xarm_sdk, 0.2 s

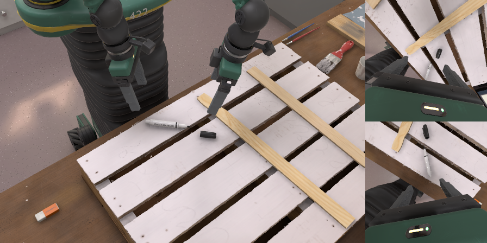R 377 -94 220, 14 16 -98, 79 -61 1, 83. L 491 75 241, -13 -17 -98, 79 -61 0, 110. Camera 1023 -368 1004, -51 33 -79, 51 86 3
right.set_servo_cartesian([377.4, -94.1, 220.0, 179.6, -12.2, 52.3])
right.set_gripper_position(642)
left.set_servo_cartesian([490.7, 74.9, 241.0, -179.9, 12.2, 52.3])
left.set_gripper_position(850)

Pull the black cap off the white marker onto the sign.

right.set_servo_cartesian([361.7, -103.5, 235.7, 180.3, -11.9, 52.6])
right.set_gripper_position(850)
left.set_servo_cartesian([491.1, 75.1, 240.8, -179.9, 12.2, 52.3])
